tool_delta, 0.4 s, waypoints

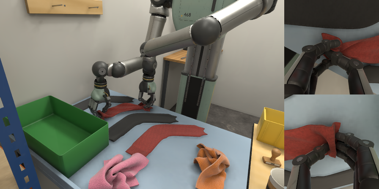R -188 490 758, -4 100 -4, -77 -6 -63, 10, tips 0 -12 141, 23 16 145, 0 16 145, -23 16 145. L 47 476 844, -1 100 0, -100 -1 -1, 0, tips 0 -4 139, 23 8 140, 0 -16 149, -23 8 140. Base. Camera 506, 2 44 90, 100 -5 0

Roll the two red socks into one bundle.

R501499502501500500502t500500501i500497501m500499501r500498501 L500500500t500486490i500500500m500526489r500500500 B500500500
